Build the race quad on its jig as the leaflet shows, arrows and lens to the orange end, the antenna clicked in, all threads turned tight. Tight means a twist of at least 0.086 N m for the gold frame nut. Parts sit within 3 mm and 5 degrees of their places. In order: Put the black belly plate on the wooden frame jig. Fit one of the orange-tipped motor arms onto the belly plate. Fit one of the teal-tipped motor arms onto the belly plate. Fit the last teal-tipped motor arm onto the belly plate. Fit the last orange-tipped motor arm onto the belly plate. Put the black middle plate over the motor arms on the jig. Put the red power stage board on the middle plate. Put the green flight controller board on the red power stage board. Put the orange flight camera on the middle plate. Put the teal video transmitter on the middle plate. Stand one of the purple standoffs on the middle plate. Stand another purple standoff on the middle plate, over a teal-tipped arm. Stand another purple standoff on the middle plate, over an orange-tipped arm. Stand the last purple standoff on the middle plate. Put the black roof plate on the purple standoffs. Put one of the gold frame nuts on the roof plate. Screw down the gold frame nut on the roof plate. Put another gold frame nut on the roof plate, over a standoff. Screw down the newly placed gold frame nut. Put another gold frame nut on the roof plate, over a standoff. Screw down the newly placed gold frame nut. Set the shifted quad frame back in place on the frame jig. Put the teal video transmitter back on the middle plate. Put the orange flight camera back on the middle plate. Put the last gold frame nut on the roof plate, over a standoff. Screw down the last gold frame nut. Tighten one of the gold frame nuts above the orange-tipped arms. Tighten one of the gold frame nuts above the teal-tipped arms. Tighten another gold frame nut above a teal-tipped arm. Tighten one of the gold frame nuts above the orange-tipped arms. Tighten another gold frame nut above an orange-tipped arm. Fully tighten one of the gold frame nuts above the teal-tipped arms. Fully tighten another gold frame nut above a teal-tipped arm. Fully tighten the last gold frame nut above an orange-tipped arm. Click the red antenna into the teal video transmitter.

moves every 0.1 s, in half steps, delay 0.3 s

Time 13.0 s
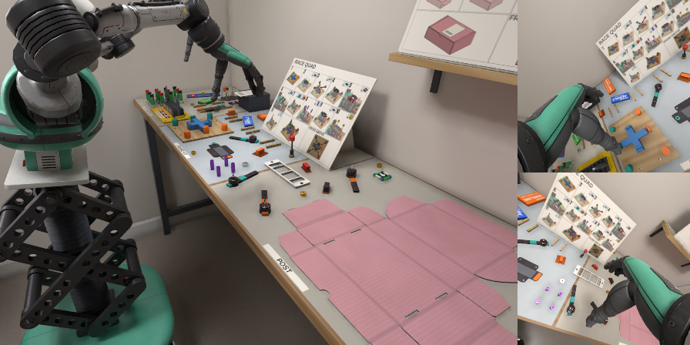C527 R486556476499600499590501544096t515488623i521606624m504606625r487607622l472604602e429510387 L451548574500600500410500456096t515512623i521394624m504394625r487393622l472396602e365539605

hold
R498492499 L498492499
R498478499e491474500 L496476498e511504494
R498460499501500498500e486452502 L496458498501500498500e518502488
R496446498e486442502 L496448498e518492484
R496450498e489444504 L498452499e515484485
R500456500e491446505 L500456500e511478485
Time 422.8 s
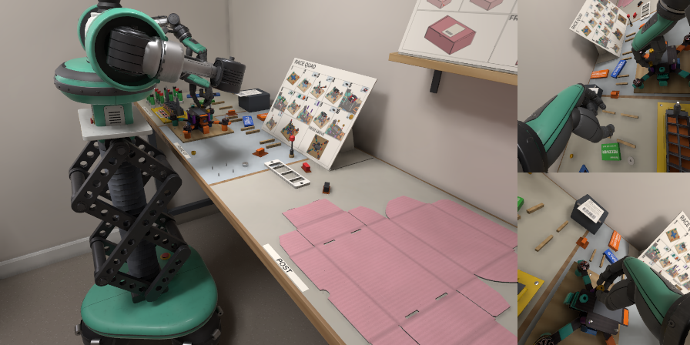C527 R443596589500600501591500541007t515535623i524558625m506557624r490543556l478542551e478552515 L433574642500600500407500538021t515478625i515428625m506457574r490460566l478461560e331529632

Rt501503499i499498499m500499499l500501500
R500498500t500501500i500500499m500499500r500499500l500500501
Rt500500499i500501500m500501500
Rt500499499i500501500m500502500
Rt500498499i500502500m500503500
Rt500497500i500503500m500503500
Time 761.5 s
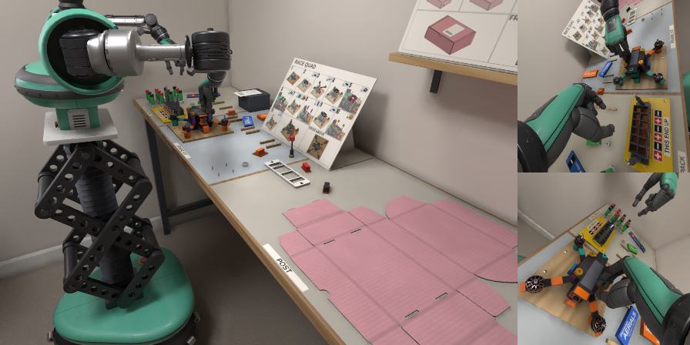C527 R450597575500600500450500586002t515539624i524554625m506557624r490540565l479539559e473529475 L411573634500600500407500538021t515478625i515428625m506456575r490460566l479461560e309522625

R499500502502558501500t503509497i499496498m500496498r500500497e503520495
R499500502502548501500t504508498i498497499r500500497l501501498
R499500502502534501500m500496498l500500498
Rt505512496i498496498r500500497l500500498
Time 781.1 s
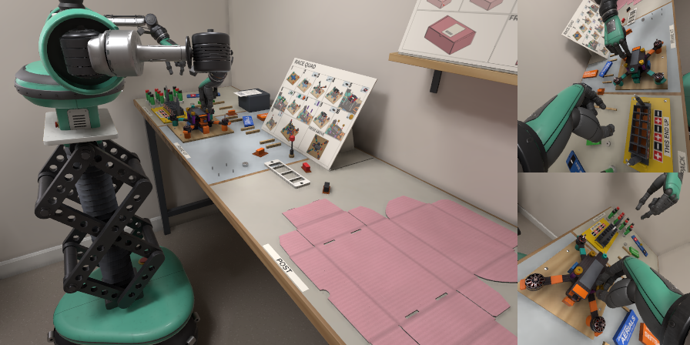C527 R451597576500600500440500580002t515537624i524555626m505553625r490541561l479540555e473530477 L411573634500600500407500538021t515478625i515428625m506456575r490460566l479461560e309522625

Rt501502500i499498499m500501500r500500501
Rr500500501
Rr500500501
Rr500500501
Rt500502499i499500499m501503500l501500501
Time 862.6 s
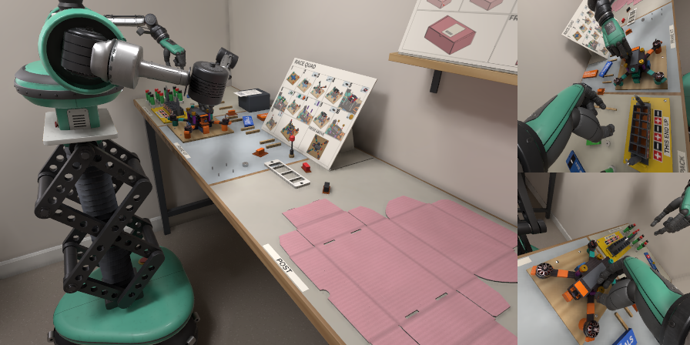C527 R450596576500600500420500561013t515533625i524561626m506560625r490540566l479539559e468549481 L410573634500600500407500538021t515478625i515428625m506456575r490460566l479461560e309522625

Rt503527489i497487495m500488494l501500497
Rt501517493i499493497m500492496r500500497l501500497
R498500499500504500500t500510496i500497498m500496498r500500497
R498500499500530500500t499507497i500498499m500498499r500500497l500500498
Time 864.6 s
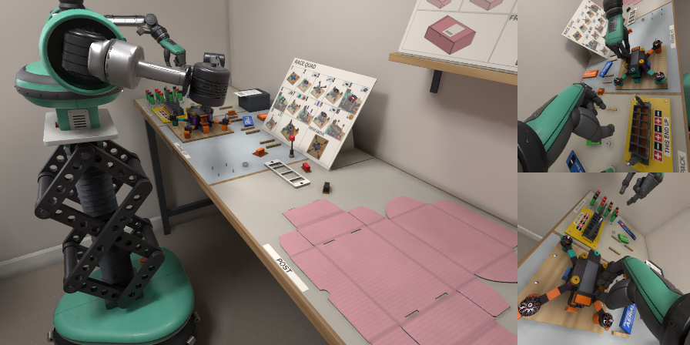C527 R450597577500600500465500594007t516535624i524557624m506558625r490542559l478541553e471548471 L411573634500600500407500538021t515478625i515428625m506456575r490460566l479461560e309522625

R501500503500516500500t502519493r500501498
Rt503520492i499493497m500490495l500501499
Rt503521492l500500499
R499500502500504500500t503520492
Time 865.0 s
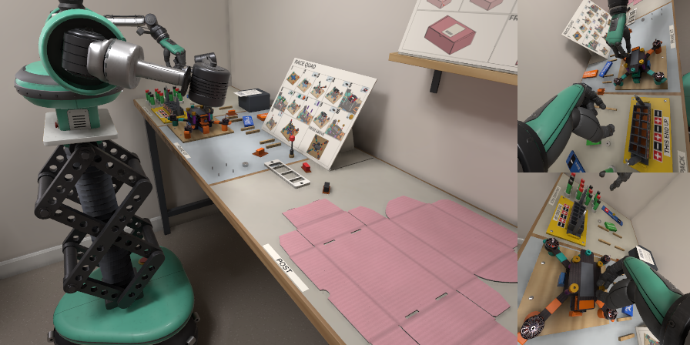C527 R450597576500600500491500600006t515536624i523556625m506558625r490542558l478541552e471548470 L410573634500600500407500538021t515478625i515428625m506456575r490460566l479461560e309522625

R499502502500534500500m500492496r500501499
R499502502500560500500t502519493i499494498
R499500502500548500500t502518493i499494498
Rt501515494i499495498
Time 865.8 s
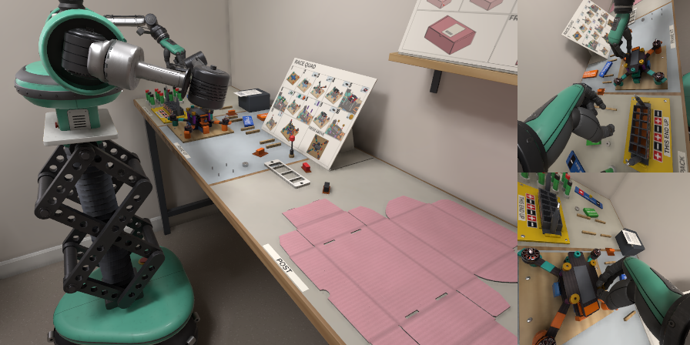C527 R450597576500600500523500597000t514539623i523553624m506556624r490544556l478542551e470549471 L411573634500600500407500538021t515478625i515428625m506456575r490460566l479461560e309522625

Rt501500500i500500499m500501500
Rt501500500i500501500m500502500
Rt501500500i500502500m500502500
Rt500499499i500503500m500503499
Rt500496499i500505500m500504500r500499501l500499501
Rt501494500i500506501m500505501r500499502
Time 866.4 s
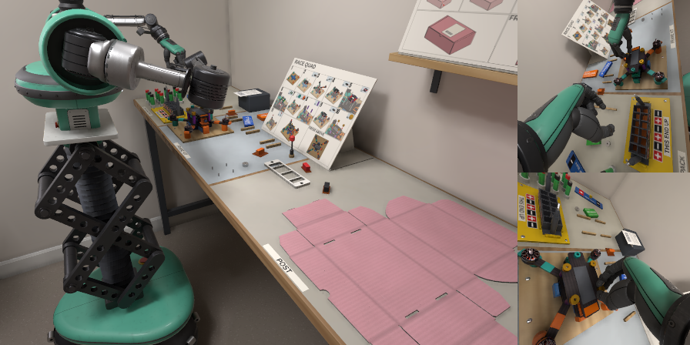C527 R450597577500600500523500597004t514537624i523554623m506557624r490544556l478542551e470549471 L411573634500600500407500538021t515478625i515428625m506456575r490460566l479461560e309522625

Rt501494501i500506501r500498503l501498505
Rt501497501i500504501r500498507l501498505
Ri500503501m500501500r500498507l501499505
R498498499l501500504
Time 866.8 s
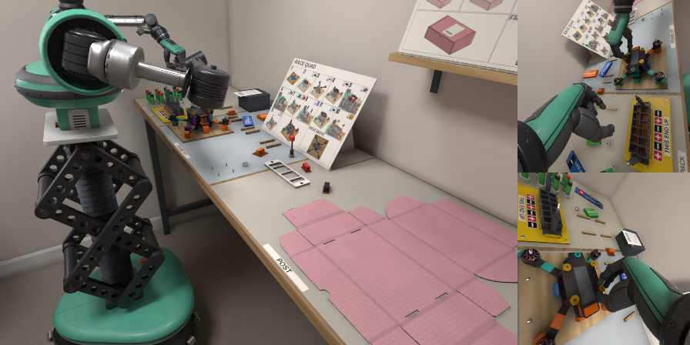C527 R450597577500600500523500597013t514533623i523559624m506562624r490543557l478541552e470549471 L411573634500600500407500538021t515478625i515428625m506456575r490460566l479461560e309522625

Rr500500503
hold
R500498500
hold
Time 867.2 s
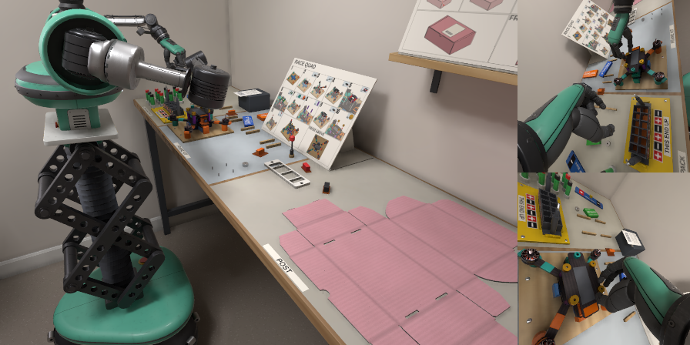C527 R450597577500600500523500597018t514531624i523564625m506564625r490540565l478539558e470549471 L411573634500600500407500538021t515478625i515428625m506456575r490460566l479461560e309522625

hold
R500498500500480500500t500499500i500501500m500501500
R500498500500458500500
R501500498500434500500
R501500498500414500500
R503498499500406500500
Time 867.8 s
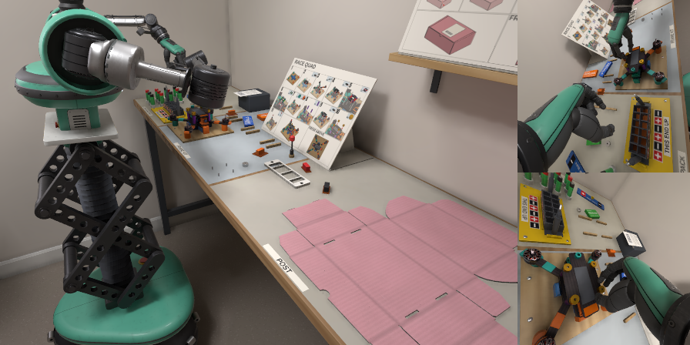C527 R450596577500600500517500598019t515530624i523564625m506564625r490540566l479539560e470549471 L411573634500600500407500538021t515478625i515428625m506456575r490460566l479461560e309522625

R502496501501408503500
R500498500501422503500
R498498499502444501500
R498500499501470498500
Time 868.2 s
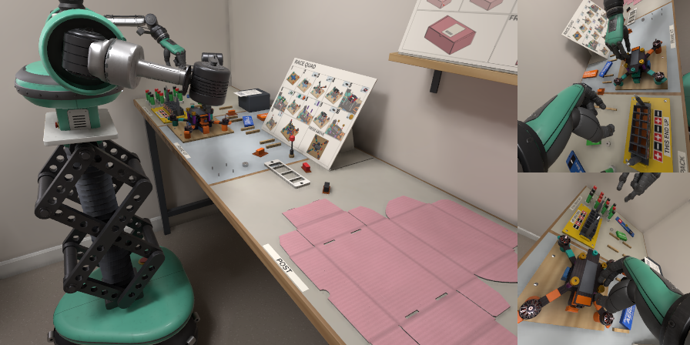C527 R450596576501600499461501592021t515529624i523565625m506565625r490540566l479539560e471547472 L411573634500600500407500538021t515478625i515428625m506456575r490460566l479461560e309522625

R500502500
R500504500500498500500
hold
hold
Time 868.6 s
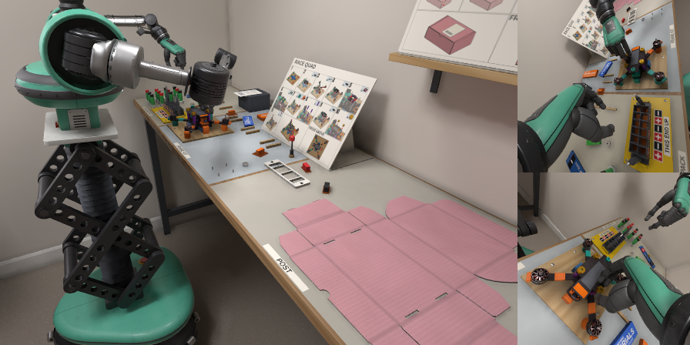C527 R450596576500600500427500568021t515529624i523565625m506565625r490540566l479539560e469549479 L411573634500600500407500538021t515478625i515428625m506456575r490460566l479461560e309522625

Rt500502500i500497500m500498500
Rt500504500i500495500m500496500
R501502498m500496500
Rt500504500i500494499m500496500
Rt500504500i500495499m500496500
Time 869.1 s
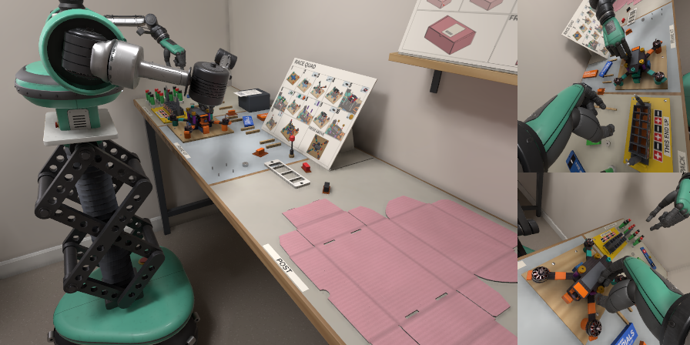C527 R450597577500600500426500567020t515529624i523565625m506564625r490540566l479539560e469549479 L411573634500600500407500538021t515478625i515428625m506456575r490460566l479461560e309522625

Rt500504500i500497500
Rt501509497i499496499m500496498r500500499l500500499
Rt500502500i500499500m500499500r499500500l500499500
Rt501509497i499496498m500496498r500500499l500500499
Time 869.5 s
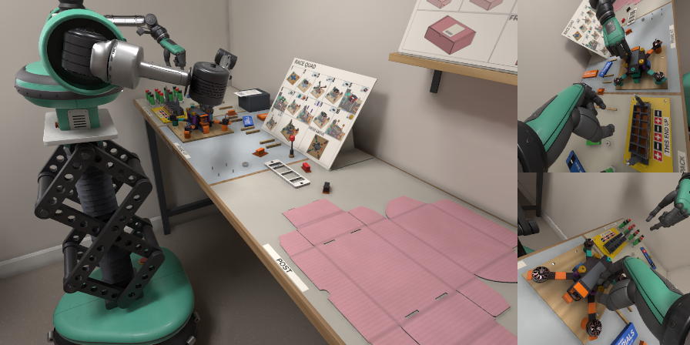C527 R450597576500600500426500567011t515533624i524559625m506559625r490540566l479539560e469549479 L411573634500600500407500538021t515478625i515428625m506456575r490460566l479461560e309522625

Rt502520492i498491496m499491496r500500497l500501498
Rt504529486i498486494m499486493l501500497
Rt502521491i499491497m500491496r500500497l501501497
Rr500500497
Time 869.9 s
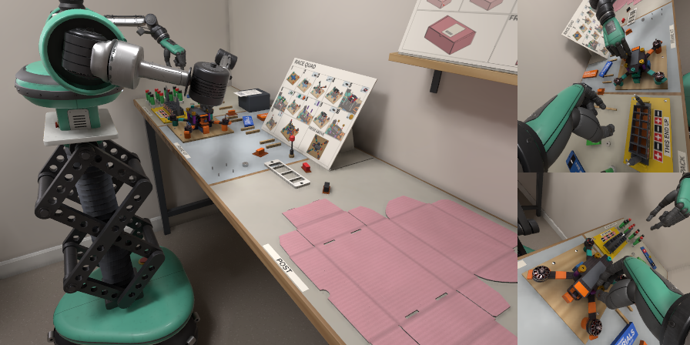C527 R450597576500600500426500567003t515538623i523555624m506556624r490540565l479539559e469549479 L411573634500600500407500538021t515478625i515428625m506456575r490460566l479461560e309522625

Ri498496498r500500497l500500498
R496498503500504500500t501517493m500492496r500500497l500500498
R496498503500528500500t500512496i498497499m500494497l500500498e505490482
R496500503500552500500t500509497i498497499m500495498r500501497l500501498
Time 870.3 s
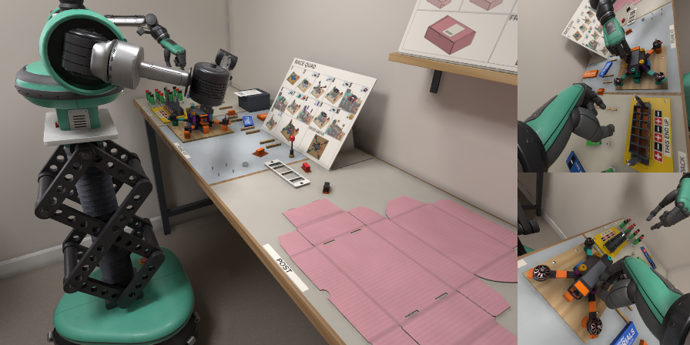C527 R451597576500600500426500567000t516540623i524553624m506556624r490540561l479540555e469549479 L411573634500600500407500538021t515478625i515428625m506456575r490460566l479461560e309522625

R497500501500564500500t500509497i499497499m500497498l500501498
R499500502500562500500t501506498i500498499m500498499
R499498502500540500500t503507498i500499500r499501499l500501499
Rt505510497i499498500m500494498
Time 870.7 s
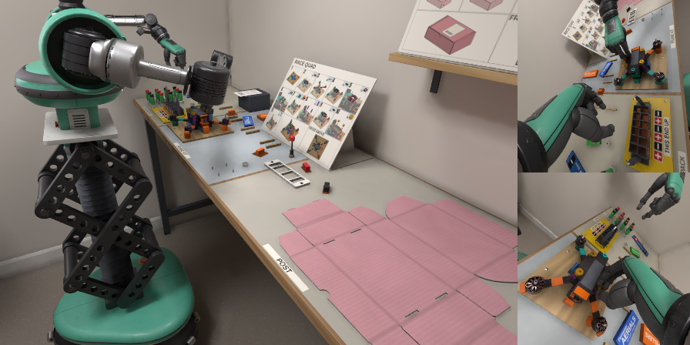C527 R450597576500600500445500584005t514536624i523556625m506557625r490541558l479540553e470548475 L411573634500600500407500538021t515478625i515428625m506456575r490460566l479461560e309522625

Rt506516495i499496499m499492497r500501499
Rm499492496r500501499
Rt504512497i499497499m500494498
Rt501504499i499499500m501498499
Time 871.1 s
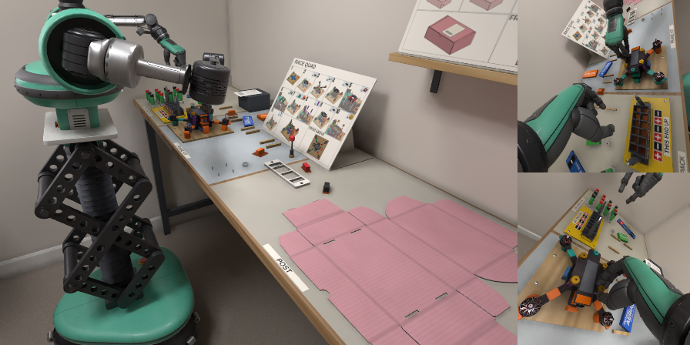C527 R450597576501600500466500594007t513535624i524556625m506558625r490542557l478542551e471547471 L411573634500600500407500538021t515478625i515428625m506456575r490460566l479461560e309522625

Rt500499500i500501500m501501500r500499500
Rt500499500i500502500m500501500
Rt501498500i500502500m500502500
Rt501498500i500503500m500503500
Rt501496500i500505500m500505500r500500502l500499501
Rt501497500i500505500r500499504l500500503
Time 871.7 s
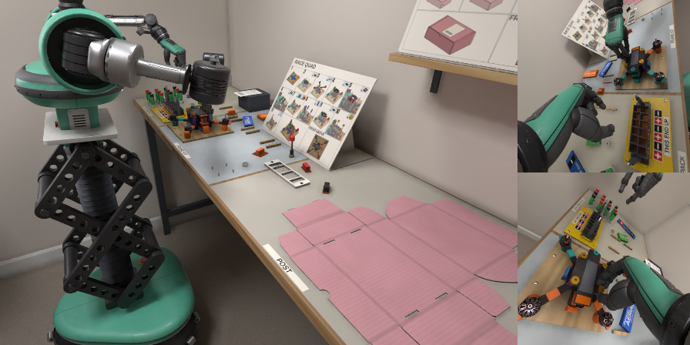C527 R450597577501600500466500594011t512532625i524558625m507560626r490542556l478542551e471547471 L411573634500600500407500538021t515478625i515428625m506456575r490460566l479461560e309522625

Rt502499500l500499503
Ri500502500r500499506l501497504
Rl501498504
R500498500r500500504l501499503
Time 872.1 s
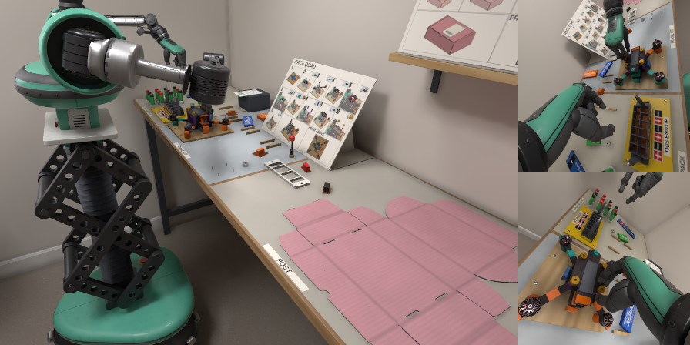C527 R450597576501600500466500594020t513529625i524563625m507564626r490541559l478541553e471547471 L411573634500600500407500538021t515478625i515428625m506456575r490460566l479461560e309522625

R500496500r500500502
Rr500500502l500500502
hold
hold
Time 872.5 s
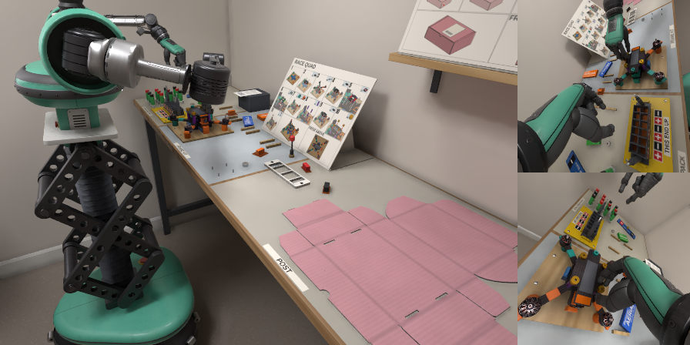C527 R450597576501600500466500594020t515529624i524564625m507565626r490540565l479539558e471547471 L411573634500600500407500538021t515478625i515428625m506456575r490460566l479461560e309522625

R501488498t500499500i500501500
R499476502500498500500
R489472517500486500500
R479478532500470500500
R471488546500456500500
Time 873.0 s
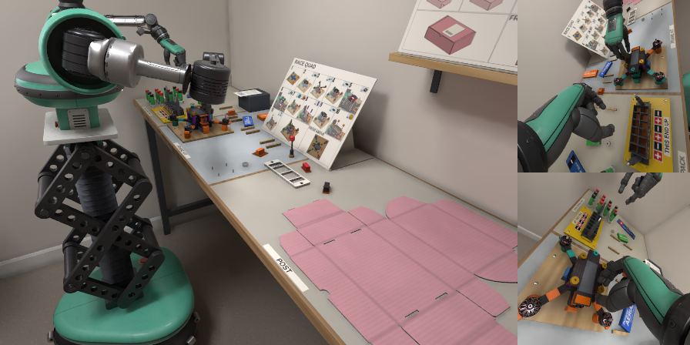C527 R450596576501600500466500594020t515529624i524564625m507565626r490540566l479539559e471546471 L411573634500600500407500538021t515478625i515428625m506456575r490460566l479461560e309522625

R468496551500452500500e484500577
R473504538499464502500e484500560
R484510521500480500500
hold
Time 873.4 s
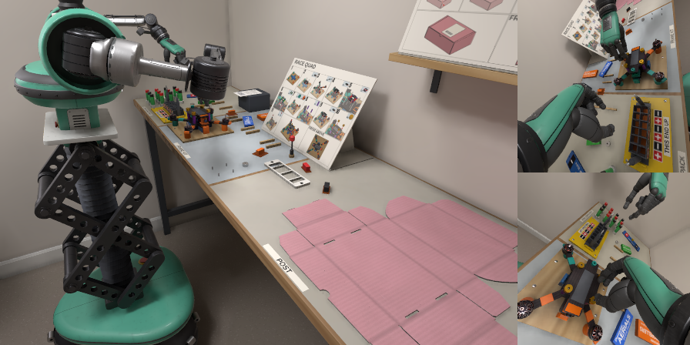C527 R447591582501600500448500586021t514528624i524565625m507565626r490540566l479539559e470545480 L411573634500600500407500538021t515478625i515428625m506456575r490460566l479461560e309522625

R498504499500498500500
hold
hold
R500512504t501501500i500499500
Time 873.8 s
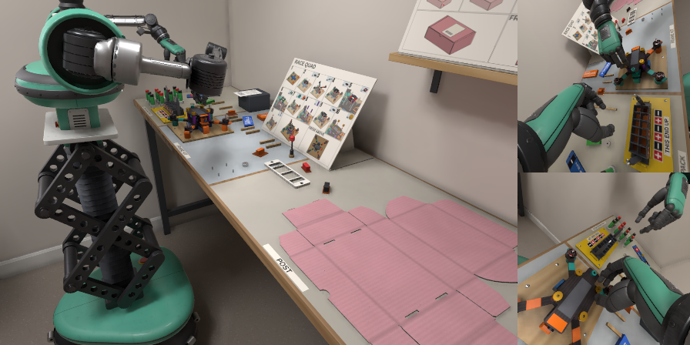C527 R443592588500600500434500575021t514528624i524565625m507565626r490540566l479539559e467546489 L411573634500600500407500538021t515478625i515428625m506456575r490460566l479461560e309522625

R501524507502500501500
R500520504
hold
hold
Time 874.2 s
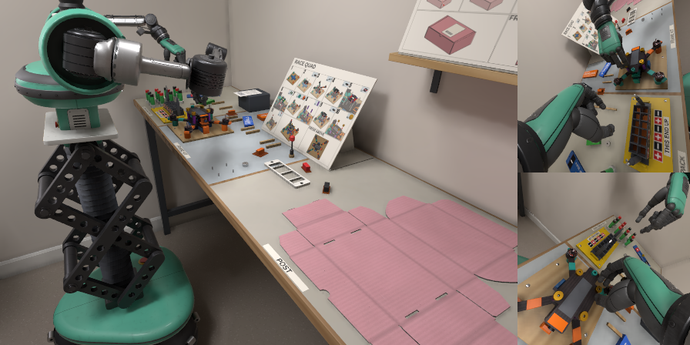C527 R443594588500600500433500575021t515529625i524565625m507565626r490540566l479539559e467546489 L411573634500600500407500538021t515478625i515428625m506456575r490460566l479461560e309522625

hold
R500502500t500505500i500496500m500494500
R499504502
Rt500505500i500495500m500494500
R498500499t500503499i500499500m499498499
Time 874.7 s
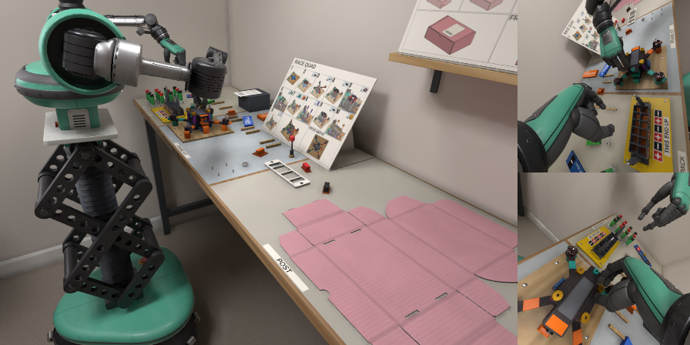C527 R443596589500600500433500575020t515530624i524564625m507565626r490540566l479539559e466548489 L411573634500600500407500538021t515478625i515428625m506456575r490460566l479461560e309522625

Rt501516494i499493497m499492496r500500498l500501499
R500500500500504500500t503528488i498487495m499487493r500500497l501500497
R500500500500530500500t504532485i497485494m499484492r500500497l501500497
R497498501500556500500t503531485m499484492r500500497l501501497
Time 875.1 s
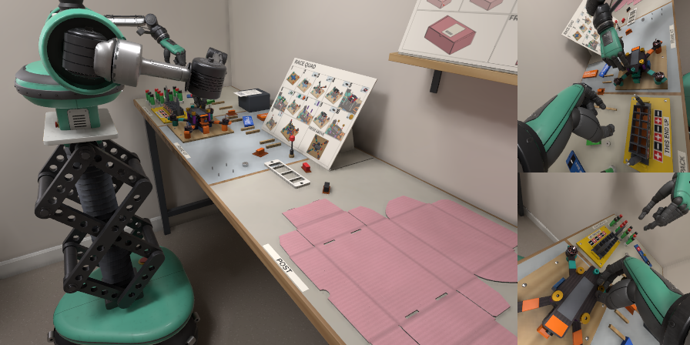C527 R442597589500600500433500575009t515535624i524559625m506558625r490540566l479539559e466548490 L411573634500600500407500538021t515478625i515428625m506456575r490460566l479461560e309522625

R496496503500568500500r500500497l501500498
R498496504500566500500t500522489i498491496m501490495r500500497l500500498
R498496504502542501500t498517492i499493497m501492496r500500497l500500498
R498496504502516501500t497514494i499494498m501494497l500500498
